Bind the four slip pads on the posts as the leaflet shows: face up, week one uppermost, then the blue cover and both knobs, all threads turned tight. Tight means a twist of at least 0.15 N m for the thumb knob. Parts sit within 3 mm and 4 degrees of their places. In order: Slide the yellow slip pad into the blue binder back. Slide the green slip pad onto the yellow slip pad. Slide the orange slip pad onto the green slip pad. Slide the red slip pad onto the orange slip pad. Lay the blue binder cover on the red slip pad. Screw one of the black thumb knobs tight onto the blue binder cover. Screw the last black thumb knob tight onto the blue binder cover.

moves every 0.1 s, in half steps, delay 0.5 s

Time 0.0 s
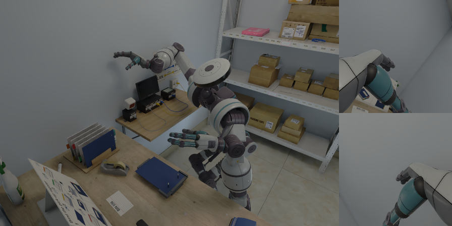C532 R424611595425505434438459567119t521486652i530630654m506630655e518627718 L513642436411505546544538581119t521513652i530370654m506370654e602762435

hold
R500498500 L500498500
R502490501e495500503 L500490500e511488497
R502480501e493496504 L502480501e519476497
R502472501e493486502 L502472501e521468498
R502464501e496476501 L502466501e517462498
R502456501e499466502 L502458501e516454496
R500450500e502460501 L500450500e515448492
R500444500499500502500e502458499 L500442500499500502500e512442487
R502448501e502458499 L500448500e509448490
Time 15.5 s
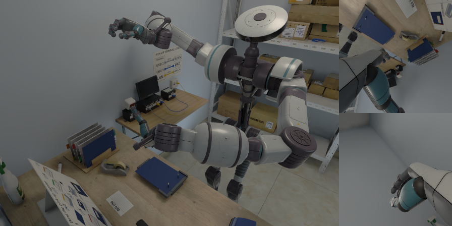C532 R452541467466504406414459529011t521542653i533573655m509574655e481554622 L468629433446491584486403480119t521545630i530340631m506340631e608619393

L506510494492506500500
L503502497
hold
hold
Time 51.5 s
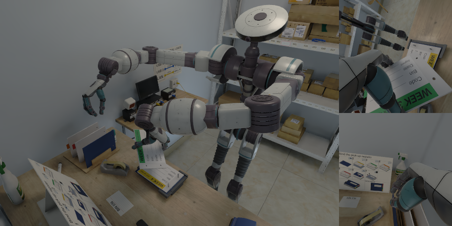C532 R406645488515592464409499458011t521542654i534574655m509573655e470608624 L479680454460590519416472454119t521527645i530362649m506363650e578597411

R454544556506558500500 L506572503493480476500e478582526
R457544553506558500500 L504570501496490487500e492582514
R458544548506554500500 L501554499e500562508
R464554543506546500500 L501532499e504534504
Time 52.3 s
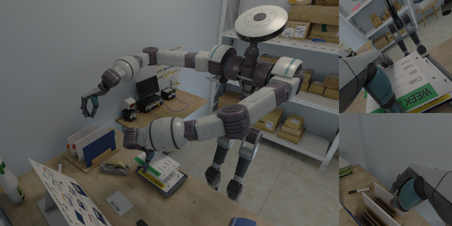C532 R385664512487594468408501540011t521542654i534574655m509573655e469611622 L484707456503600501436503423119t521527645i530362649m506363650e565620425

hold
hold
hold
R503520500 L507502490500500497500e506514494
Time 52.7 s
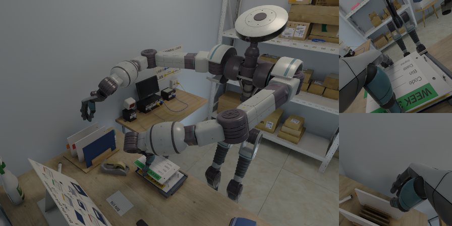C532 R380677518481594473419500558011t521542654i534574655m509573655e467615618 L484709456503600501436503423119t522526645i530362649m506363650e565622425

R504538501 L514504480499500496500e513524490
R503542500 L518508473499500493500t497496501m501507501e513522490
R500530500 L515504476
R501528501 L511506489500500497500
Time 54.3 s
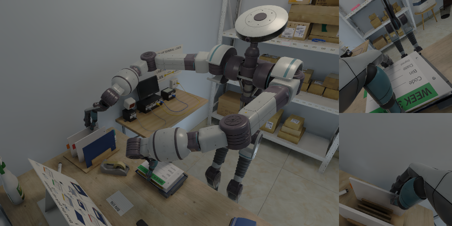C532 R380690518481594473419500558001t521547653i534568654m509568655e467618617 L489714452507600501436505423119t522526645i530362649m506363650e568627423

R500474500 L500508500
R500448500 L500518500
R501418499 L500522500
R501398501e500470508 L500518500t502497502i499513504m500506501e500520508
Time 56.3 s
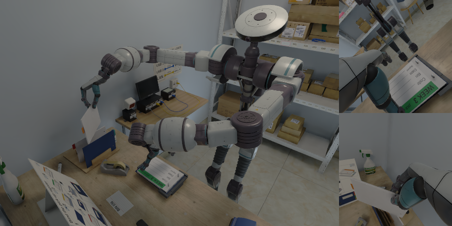C532 R400641497507593463401502488000t521548653i534568654m507568654e470607625 L487694448482598507421490440119t522538637i530350639m506349640e580616410

R549482436491440497500 L488446475512538542500
R549484436493440496500e477506435 L487446476510538544500
R549484436493440496500e475506422 L486446477510538544500
R549482436493440496500e475510414 L486444475512536545500
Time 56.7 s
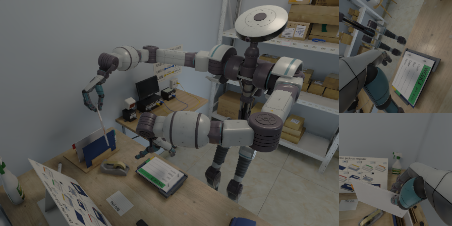C532 R412637483525591466418501442000t521548653i534568654m508568655e468608620 L483679444453584526414462466119t521536639i530349639m506349640e591613401

R550484435493440496500e477514401 L486446475513536544500
R550484432493440496500e479512393 L484450476513538544500
R550480432493440496500e483506386 L480444475512538545500
R553484434494440497500e489504377 L481448476510538544500
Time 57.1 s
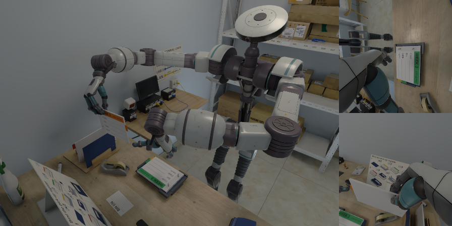C532 R422633472538589475446499416000t521548653i534568654m508568655e463609606 L480668440441567544421441484119t521535639i530349639m506349640e601614396

R552484436494440497500e495500371 L481448476510538544500
R550482437494442497500e502494370 L479442479512536545500
R542488449497452497500 L473454496512534542500
R532492462499464499500 L468462516509530537500
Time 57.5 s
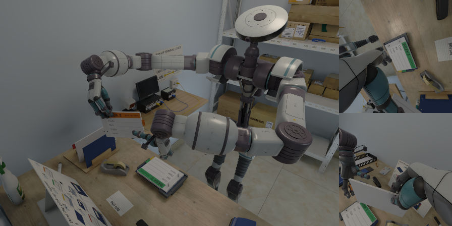C532 R435629457547588492493494400000t521548653i534568654m508568655e459611584 L476653435439539569445417499119t521535640i530349639m506349640e606619393

R517492480 L468476536506518523500
R504498496501494499500 L475496548503506508500
L488504535
hold
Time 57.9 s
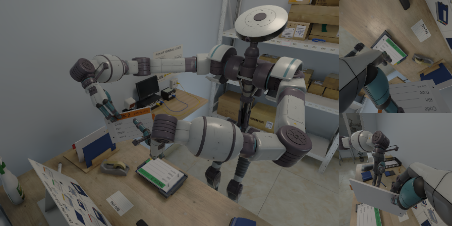C532 R445626446548587506530490405000t521548653i534568654m508568655e459611559 L473643432450519585471404504119t521535640i530349639m506349640e604624395

hold
L501502496
hold
hold
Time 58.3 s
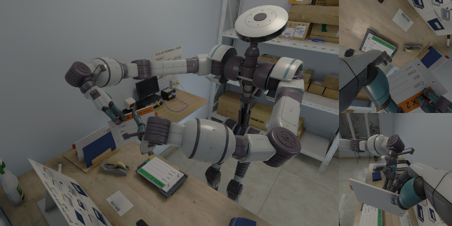C532 R448625443548587512541490409000t521548653i534568654m508568655e460610553 L467639439459510591485401503119t521535640i530349639m506349640e599626398

hold
L497498503
L499500501
R500500500
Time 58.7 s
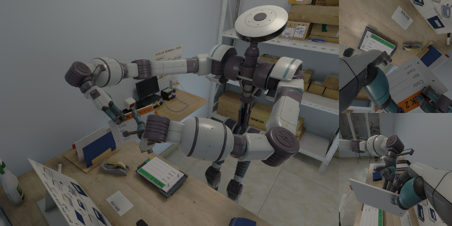C532 R448625442548587512541490409000t521548653i534568654m508568655e460610553 L467639439458509590485401503119t521535640i530349639m506349640e599626398

Rt504530487i496485493
hold
L497502509
L492506526503498500500
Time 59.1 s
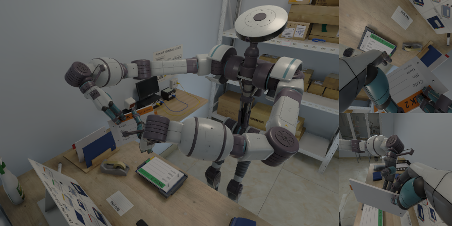C532 R448625443548587512541490409000t521548653i534568654m508568655e460610553 L467638440458510590485401503119t521535640i530349639m506349640e598626398

L486508537504498499500
L485510538504498499500e487504510
L486506534504500499500
L489504528
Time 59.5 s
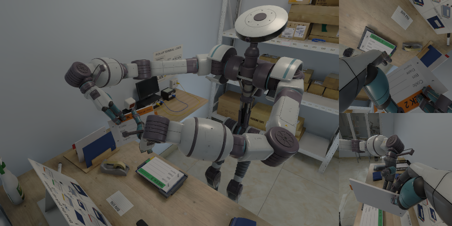C532 R448625443548587512541490409000t521548653i534568654m508568655e460610553 L467639440458510590485401503119t521535640i530349639m506349640e598626398

L493504518
hold
hold
hold
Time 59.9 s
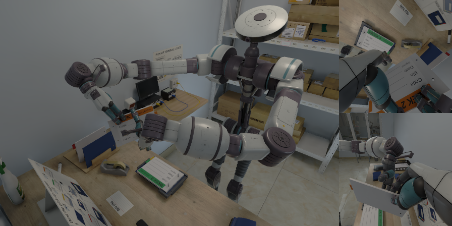C532 R448625443548587512541490409000t521548653i534568654m508568655e460610553 L464640447457507590484401501119t521535640i530349639m506349640e596627400

Lt500497501i500503503m500504503
Lt500493504i500506506m500507506
Lt500490505i500509507m500510507
Lt500491505i500511507m500511507
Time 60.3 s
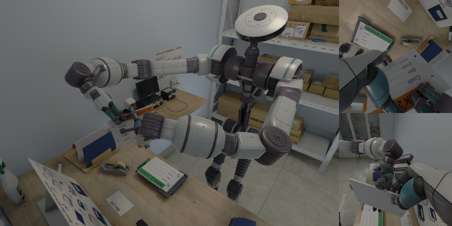C532 R448625443548587512541490409000t521548653i534568654m508568655e460610553 L462641450458507590484401500119t521535640i530349639m506349640e595627401

Lt500505498i500507504m500505503
Lt500505497i500502501m500500499
Lt500498501i500504501m500500499
Lt500491504i500508502m500503500
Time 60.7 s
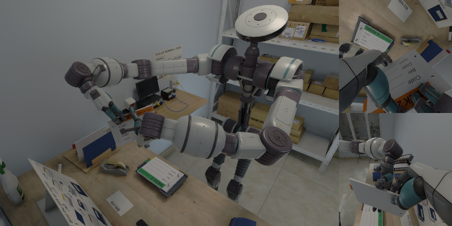C532 R448625443548587512541490409000t521548653i534568654m508568655e460610553 L462641450458507590484401500119t521530643i530355645m506356646e595627401

Lt500490505i500509503
Lt500489504i500512505m500507503
Lt500488504i500512505
Li500513505m500506503
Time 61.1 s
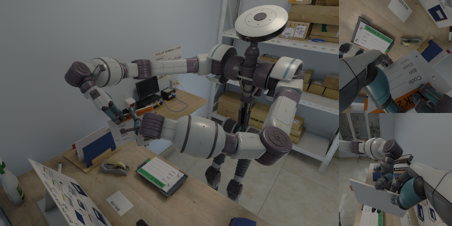C532 R448625443548587512541490409000t521548653i534568654m508568655e460610553 L462641450457507590484401500119t522532641i530360647m506360648e595627401

hold
hold
hold
L501500499
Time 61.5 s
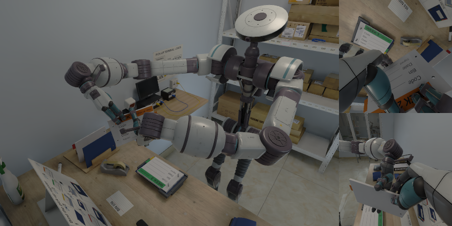C532 R447625443548587512541490409000t521548653i534568654m508568655e460610553 L462641450457507590484401500119t521527644i530361648m506362649e595627401

hold
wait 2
Rt502515495i498492497m500493497
Rt500501500i500499500m500499500 Lt500492502i500515505m500507501
Rt500499500i500501500m500501500
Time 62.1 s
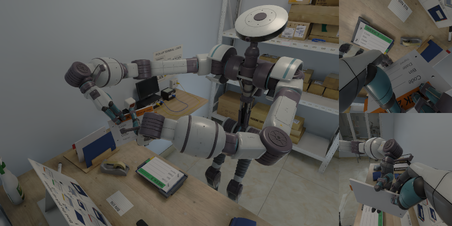C532 R448625443548587512541490409000t521547653i534568654m509568655e460610553 L463641450458507590484401500119t522525645i530361648m506362650e595627401

hold
Rt500500499i500501499m500501499
Rm500501500
Rt500496500i500505500m500505500
Rt500492500i500509500m500508500 L500500500
hold
Rt501497500i500503501
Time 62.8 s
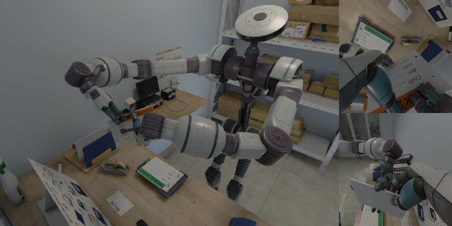C532 R448625443548587512541490409004t521545654i534570655m509569655e460610553 L462641450458507590484401500119t522525645i530361648m506362650e595628401

hold
Lt498493502i499515505
hold
hold
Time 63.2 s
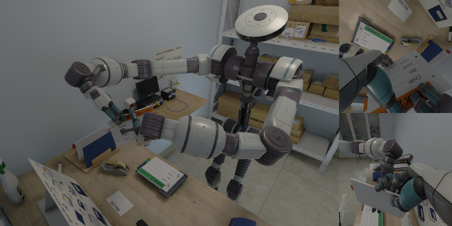C532 R448625443548587512541490409016t521540653i534576654m509576655e460610553 L462641450457507590484401500119t523525645i530361648m506362650e595628401

R497486500
R494462500
R486452509500510500500 L504506501497494494500
R473464524501528501500 L511518503496484484500
R464492543504544501500e488496595 L517530506494476472500t497493502i500516505m501506501
